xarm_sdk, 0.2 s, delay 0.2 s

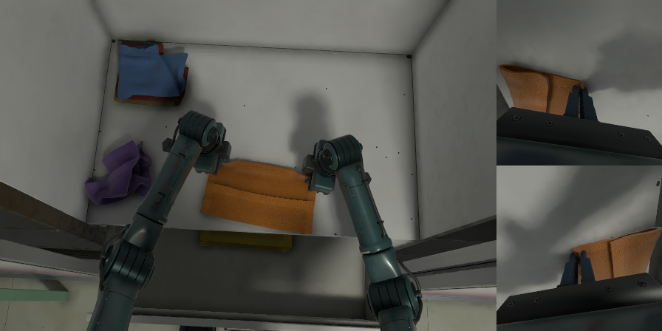R 528 -135 796, -1 17 -99, -99 14 3, 7. L 556 89 797, -5 -16 -99, 99 -14 -2, 4. Base. Camera 237 15 1916, 27 0 -96, 5 -100 1
right.set_servo_cartesian([527.7, -135.4, 796.0, 178.0, 9.5, -98.1])
right.set_gripper_position(54)
left.set_servo_cartesian([556.2, 89.5, 796.7, -178.6, 9.2, 82.2])
left.set_gripper_position(35)
base.move(0.0, 0.0, 0.0)

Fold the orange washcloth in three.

right.set_servo_cartesian([519.7, -135.4, 806.3, 181.2, 9.3, -97.6])
right.set_gripper_position(14)
left.set_servo_cartesian([549.1, 90.1, 808.3, -181.8, 9.9, 81.6])
left.set_gripper_position(21)
base.move(-0.2, 0.0, 0.0)
